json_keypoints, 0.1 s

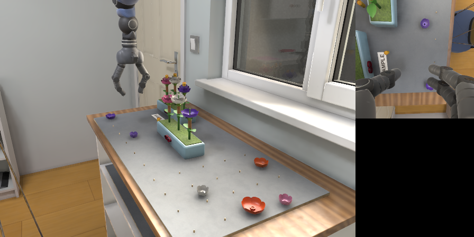R 634 172 170, -1 0 -100, -99 11 1, 56, tips 0 -40 177, 15 38 178, -15 38 178. Base. Camera 262 -943 469, 44 83 -35, 88 -47 0
{"arm": {"points": [635.5, 171.3, 290.2, 671.5, 167.7, 169.7, 596.3, 175.9, 170.7], "thumb": [0.0, -39.8, 176.9], "index": [15.2, 38.2, 177.9], "middle": [-15.2, 38.4, 178.4]}, "base": [0.0, 0.0, 0.000]}

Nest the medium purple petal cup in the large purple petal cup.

{"arm": {"points": [610.1, 215.9, 267.5, 646.6, 211.3, 147.1, 571.5, 222.0, 147.8], "thumb": [0.0, -40.0, 176.9], "index": [15.2, 38.4, 177.8], "middle": [-15.2, 38.5, 178.3]}, "base": [0.0, 0.1, 0.000]}
